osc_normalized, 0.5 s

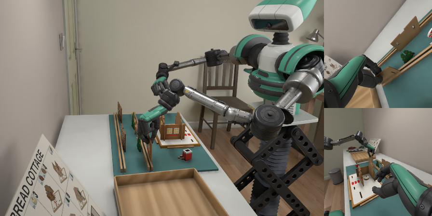R 467 -227 967, -26 65 -72, 71 63 31, 19, tips 15 30 125, 24 64 125, 6 64 125, -10 40 66, -21 39 60. L 620 172 923, 1 21 -98, -100 1 -1, 0, tips 15 -37 124, 24 -52 126, 6 -52 125, -10 -41 58, -21 -40 52. Base. Camera 788 1154 1387, -20 -93 -32, -98 20 5

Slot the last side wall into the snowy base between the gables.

[0.000, 0.000, 0.000, 0.000, 0.000, 0.000, 0.61, 0.000, 0.000, 0.000, 0.000, 0.000, 0.000, 0.000, 0.000, 0.000, 0.000, 0.000, 0.000, 0.000, 0.000, 0.000, -0.019, -0.039, 0.068, 0.000, 0.000, -0.056, 1.00, 0.000, 0.000, 0.000, 0.000, 0.000, 0.000, 0.000, 0.000, 0.000, -0.005, -0.009, -0.007, -0.005, -0.014, -0.008, 0.000, 0.000, 0.000]
